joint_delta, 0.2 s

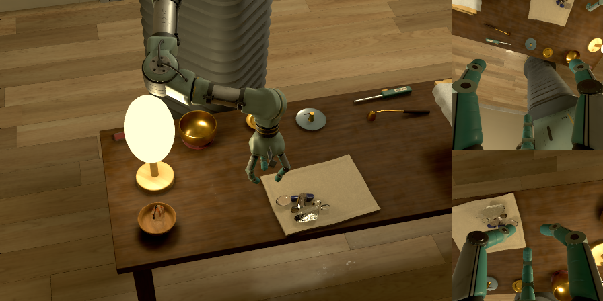R joints 53 60 -60 86 -147 99 -15, 513 -469 878, 11 -11 -99, -98 -15 -10, 48, tips 0 -32 147, 28 16 147, -28 16 147. L joints 130 5 -97 71 -94 125 -66, 453 -27 1319, 0 0 -100, 0 -100 0, 142, tips 0 82 147, 71 -41 147, -71 -41 147. Torso joints 430. Camera 993 -1454 2244, -34 55 -76, 84 54 1

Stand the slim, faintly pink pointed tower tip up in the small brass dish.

R597378382388460519445501t500500500i500500500m500500500 L500500501501500500501500
